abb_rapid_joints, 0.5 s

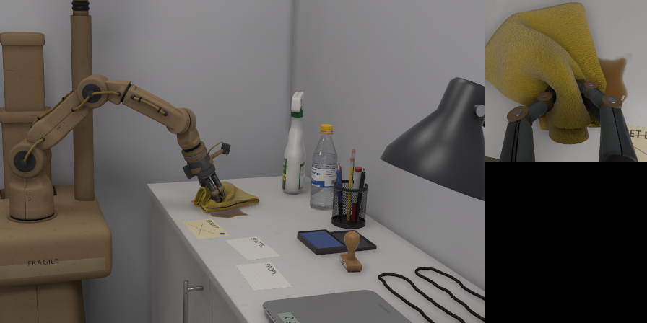R joints -71 36 79 7 51 33, 154 443 877, -10 43 -90, 98 22 -1, 12, tips 0 -13 120, 10 12 122, -10 15 121. Torso joints 339. Camera 1856 -67 1414, -92 31 -24, 32 95 3
MoveAbsJ [-70.9,36.3,79.4,7.0,50.5,33.0], vmax, fine, tool0;
g_MoveTo 12.0;
Set_thumb [0.0,-12.8,120.2];
Set_index [9.7,11.9,122.2];
Set_middle [-9.7,15.3,121.1];
Set_torso [339.3];

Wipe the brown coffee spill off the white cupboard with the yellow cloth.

MoveAbsJ [-63.9,43.7,67.4,6.4,56.4,27.6], vmax, fine, tool0;
g_MoveTo 0.0;
Set_thumb [0.0,15.3,102.7];
Set_index [9.7,-13.5,109.8];
Set_middle [-9.7,-3.8,112.9];
